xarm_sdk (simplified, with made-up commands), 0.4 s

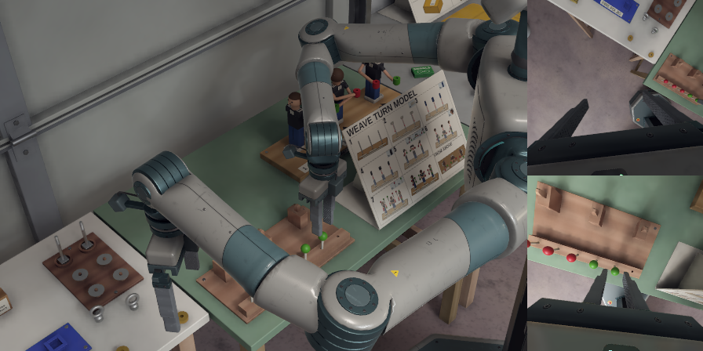R 436 -40 112, 0 -1 -100, -47 -88 0, 36. L 628 429 380, 0 0 -100, 0 -100 0, 128. Base. Camera 304 1227 1357, 16 -74 -65, -98 -17 -5
right.set_servo_cartesian([436.1, -40.4, 111.9, 179.8, -0.3, -27.8])
right.set_gripper_position(241)
left.set_servo_cartesian([628.3, 428.8, 379.7, 179.9, 0.1, 0.1])
left.set_gripper_position(850)
base.move(0.0, 0.0, 0.0)

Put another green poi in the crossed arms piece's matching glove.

right.set_servo_cartesian([436.0, -41.4, 97.3, 180.4, 0.1, -27.8])
left.set_servo_cartesian([628.3, 428.5, 379.9, 180.0, 0.1, 0.1])
